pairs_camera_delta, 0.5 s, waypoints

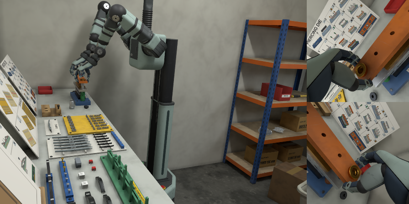R -511 -186 1755, -9 96 26, -86 6 -51, 44, tips 13 8 105, 20 66 105, 6 64 105, -8 34 50. L -426 -130 1573, -8 96 27, 94 -1 33, 44, tips 13 -9 105, 20 -67 105, 5 -66 105, -8 -34 49. Base. Camera 470, 8 -96 -26

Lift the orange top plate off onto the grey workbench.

R: position x=+2 y=-17 z=-5 rotation rx=+0.0 ry=-0.1 rz=-0.1 grip=-15 thumb thumb_x=+2 thumb_y=+30 thumb_z=-6 index index_x=-1 index_y=-16 index_z=-3 middle middle_x=-1 middle_y=-15 middle_z=-5 ring ring_x=+0 ring_y=+1 ring_z=-2 | L: position x=+2 y=-17 z=-5 rotation rx=+0.0 ry=+0.1 rz=+0.0 grip=-15 thumb thumb_x=+1 thumb_y=-30 thumb_z=-7 index index_x=-1 index_y=+16 index_z=-3 middle middle_x=+0 middle_y=+14 middle_z=-4 ring ring_x=+0 ring_y=+0 ring_z=-1 | base forward=+0 left=+0 turn_left=+0.0
